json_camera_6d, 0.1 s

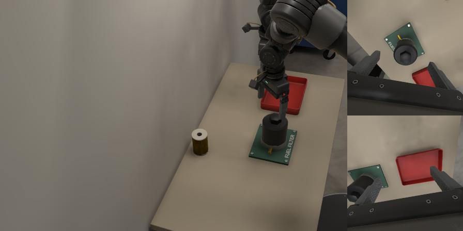R 346 -194 1622, 10 73 68, 34 -67 66, 110. L 320 -36 1431, 10 73 67, -42 -58 70, 110. Camera 1187, -10 -73 -68
{"right": {"position": [0.346, -0.194, 1.622], "rotation": [-0.934, -0.165, 0.317, 0.342, -0.666, 0.662], "gripper": 0.110}, "left": {"position": [0.320, -0.036, 1.431], "rotation": [-0.902, 0.353, -0.249, -0.421, -0.583, 0.695], "gripper": 0.110}}

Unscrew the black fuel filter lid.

{"right": {"position": [0.346, -0.194, 1.621], "rotation": [-0.934, -0.164, 0.317, 0.342, -0.666, 0.662], "gripper": 0.110}, "left": {"position": [0.339, -0.034, 1.454], "rotation": [-0.993, 0.034, 0.109, 0.057, -0.681, 0.730], "gripper": 0.110}}
